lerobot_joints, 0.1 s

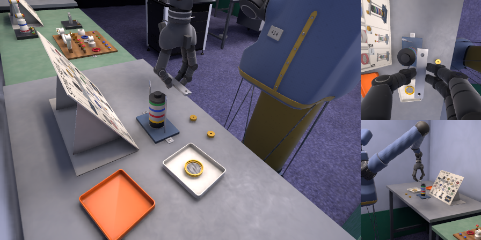R joints 132 23 -120 119 -61 28 2, 632 -44 1013, 0 0 -100, -100 -2 0, 18, tips 0 -21 176, 15 20 178, -15 19 178. Torso joints 577. Base. Camera 968 431 1347, -47 -60 -65, -82 56 8
{"j1.pos": 132.4, "j2.pos": 22.8, "j3.pos": -120.0, "j4.pos": 119.3, "j5.pos": -61.0, "j6.pos": 28.1, "j7.pos": 2.1, "grip.pos": 12, "thumb_x.pos": 0.0, "thumb_y.pos": -20.8, "thumb_z.pos": 176.0, "index_x.pos": 15.2, "index_y.pos": 19.7, "index_z.pos": 177.8, "middle_x.pos": -15.2, "middle_y.pos": 19.1, "middle_z.pos": 178.1, "t1.pos": 577.1, "forward.pos": 0.0, "left.pos": 0.0, "turn_left.pos": 0.0}

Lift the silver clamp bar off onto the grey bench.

{"j1.pos": 131.3, "j2.pos": 21.5, "j3.pos": -118.7, "j4.pos": 122.8, "j5.pos": -59.3, "j6.pos": 26.0, "j7.pos": 7.4, "grip.pos": 2, "thumb_x.pos": 0.0, "thumb_y.pos": 3.4, "thumb_z.pos": 165.4, "index_x.pos": 15.2, "index_y.pos": 1.8, "index_z.pos": 171.0, "middle_x.pos": -15.2, "middle_y.pos": -0.8, "middle_z.pos": 170.3, "t1.pos": 576.7, "forward.pos": 0.0, "left.pos": 0.0, "turn_left.pos": 0.0}
